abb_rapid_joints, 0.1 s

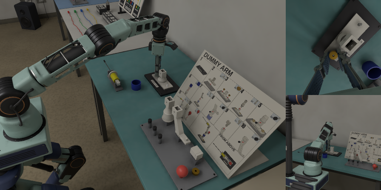R joints -6 67 33 37 -31 81 -120, 693 187 44, 0 0 -100, -58 -82 0, 24. Torso joints 216. Base. Camera 203 -707 716, 32 70 -64, 91 -41 0
MoveAbsJ [-5.8,66.7,33.1,37.1,-30.5,81.4,-119.6], vmax, fine, tool0;
g_MoveTo 24.4;
Set_torso [216.5];
Set_base [0.0,0.0,0.0];

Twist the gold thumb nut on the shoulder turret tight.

MoveAbsJ [-6.2,66.6,31.7,36.9,-29.2,81.3,-92.5], vmax, fine, tool0;
g_MoveTo 15.3;
Set_base [0.0,0.1,0.0];
